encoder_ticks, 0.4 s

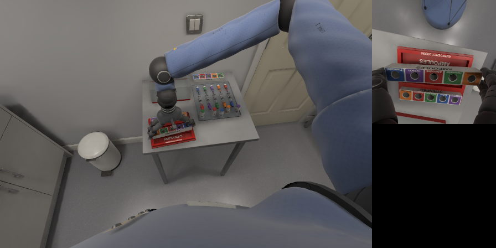R joints 88 20 -113 116 -70 -12 86, 572 -5 922, 0 -1 -100, -13 99 -1, 152, tips 0 -111 163, 15 110 164, -15 110 165. Torso joints 868. Base. Head -8 57. Camera 127 -14 1670, 53 -7 -84, -14 -99 0
3045,2277,762,3363,1255,1909,3031,152,0,-111,163,15,110,164,-15,110,165,868,0,0,2048,1956,2700

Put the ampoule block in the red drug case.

3018,2280,755,3365,1262,1885,3067,152,0,-100,170,15,102,169,-15,101,170,868,0,0,2048,1956,2698
